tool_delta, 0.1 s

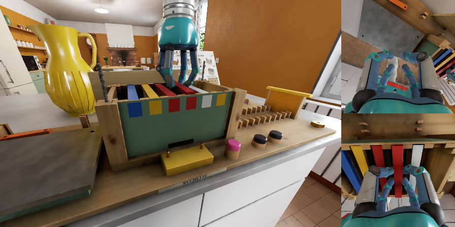R 15 56 300, 0 100 2, 89 1 -46, 22, tips 0 -18 122, 17 0 122, 0 18 122, -17 0 122. L -258 -51 176, -1 100 1, -7 -1 100, 30, tips 0 22 123, 22 0 123, 0 -22 123, -22 0 123. Base. Head -17 24. Camera 209, 0 41 91, 100 0 0

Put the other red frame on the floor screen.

R500500506500500500486t500521487i470500479m500470480r530500479 L500500500500500500501t500501500i500500500m500500500r500500500 B500500500 E501500
